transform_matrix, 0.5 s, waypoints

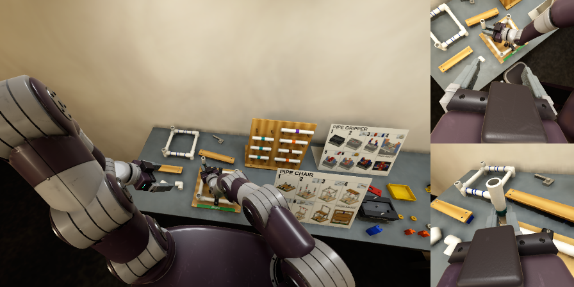R 555 148 93, 81 48 -33, 51 -86 -1, 20. L 306 249 388, 42 -44 -79, -72 -69 1, 94. Base. Camera 17 12 984, 62 8 -78, 13 -99 0
right matrix: 0.291 0.511 0.809 0.555 0.163 -0.859 0.485 0.148 0.943 -0.010 -0.333 0.093; gripper: 0.020
left matrix: 0.550 -0.724 0.416 0.306 -0.573 -0.689 -0.443 0.249 0.608 0.005 -0.794 0.388; gripper: 0.094
base: 0.000 0.000 0.000

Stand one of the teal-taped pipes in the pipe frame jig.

right matrix: 0.291 0.513 0.808 0.554 0.161 -0.859 0.487 0.148 0.943 -0.011 -0.333 0.086; gripper: 0.000
left matrix: 0.549 -0.725 0.417 0.305 -0.573 -0.689 -0.444 0.249 0.609 0.005 -0.793 0.388
